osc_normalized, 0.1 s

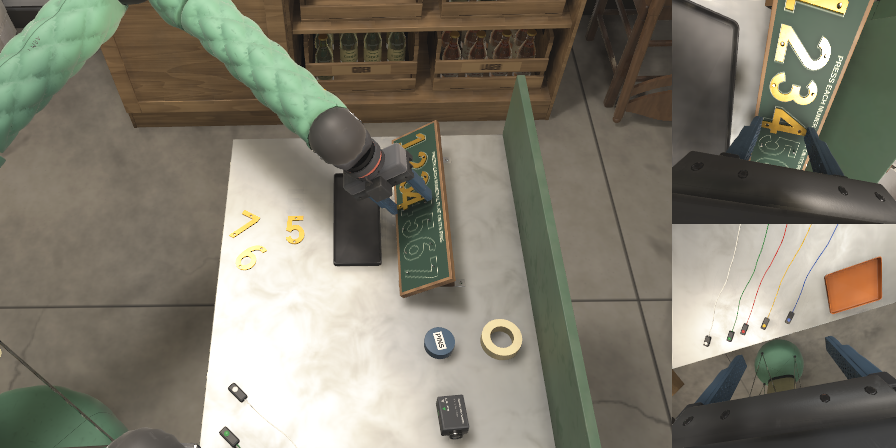R 635 -199 179, 0 0 -100, 0 -100 0, 110. L 888 371 67, 57 4 -82, 82 7 57, 59. Camera 852 -358 1071, -7 55 -83, 100 8 -3

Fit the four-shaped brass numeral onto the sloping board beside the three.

[0.000, 0.000, 0.000, 0.000, 0.000, 0.000, -1.00, 0.000, -0.003, 0.000, 0.000, 0.000, 0.000, 0.18]
